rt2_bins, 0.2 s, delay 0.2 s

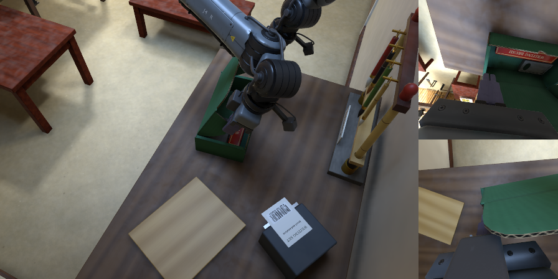R 500 -234 133, -24 -30 -92, -79 61 1, 2. L 326 -96 133, -27 -34 -90, 78 -63 0, 2. Base. Camera 895 -438 760, -51 19 -84, 35 94 0

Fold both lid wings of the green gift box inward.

0 130 130 123 115 135 127 255 129 131 123 119 136 131 196 128 128 128
